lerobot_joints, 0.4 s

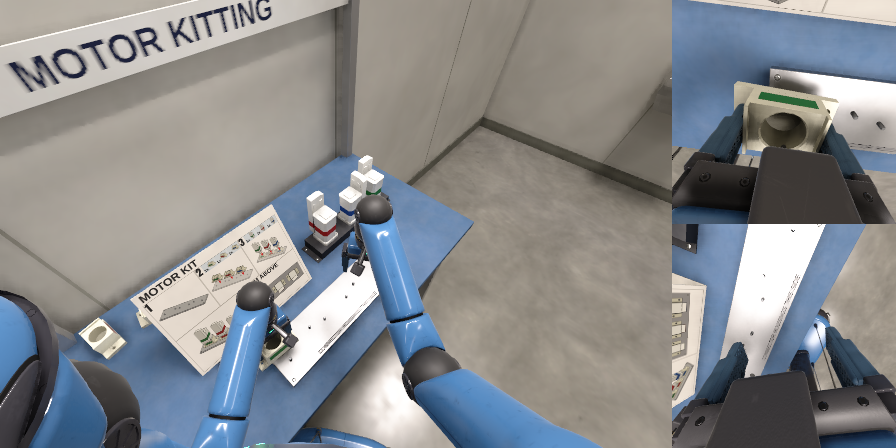R joints -27 28 86 0 -114 27, 532 16 227, 0 0 -100, 0 -100 0, 94. L joints 5 -12 112 2 -105 49, 340 231 92, -9 -4 -100, 80 -60 -4, 82. Torso joints 845. Base. Camera 105 15 916, 63 12 -77, 19 -98 0
{"right_j1.pos": -27.2, "right_j2.pos": 27.9, "right_j3.pos": 86.0, "right_j4.pos": 0.0, "right_j5.pos": -113.9, "right_j6.pos": 27.2, "right_grip.pos": 100, "left_j1.pos": 5.0, "left_j2.pos": -11.9, "left_j3.pos": 111.8, "left_j4.pos": 2.0, "left_j5.pos": -104.9, "left_j6.pos": 48.6, "left_grip.pos": 87, "t1.pos": 845.0, "forward.pos": 0.0, "left.pos": 0.0, "turn_left.pos": 0.0}

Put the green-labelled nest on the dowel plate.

{"right_j1.pos": -27.2, "right_j2.pos": 27.9, "right_j3.pos": 86.0, "right_j4.pos": 0.0, "right_j5.pos": -113.9, "right_j6.pos": 27.2, "right_grip.pos": 100, "left_j1.pos": -7.6, "left_j2.pos": -9.1, "left_j3.pos": 106.5, "left_j4.pos": 0.3, "left_j5.pos": -97.5, "left_j6.pos": 64.9, "left_grip.pos": 62, "t1.pos": 845.0, "forward.pos": 0.1, "left.pos": 0.0, "turn_left.pos": 0.0}
